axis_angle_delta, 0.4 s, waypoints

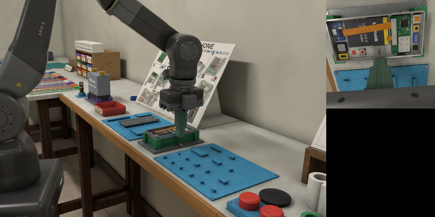R 503 19 41, -2 4 -100, 92 39 0, 0. Camera 340 -779 333, 14 95 -27, 99 -14 0

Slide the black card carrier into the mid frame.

position: 0.1 -0.2 -0.1; rotation: 0.84 0.54 -0.08 0.5
